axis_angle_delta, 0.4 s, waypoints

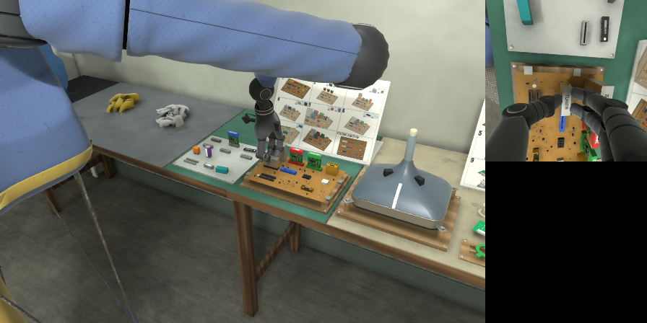R 762 -114 837, 16 3 -99, 97 16 16, 11, tips 0 -17 176, 15 16 177, -15 17 177. Base. Camera -98 -829 1520, 60 60 -53, 67 -74 -6

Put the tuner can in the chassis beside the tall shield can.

position: 0.0 0.0 -1.2; rotation: -0.59 0.80 0.04 0.1; gripper: 0.0; thumb: 0.0 2.5 -1.2; index: 0.0 -1.9 -0.8; middle: 0.0 -1.9 -0.7
base: 0.0 0.0 0.0
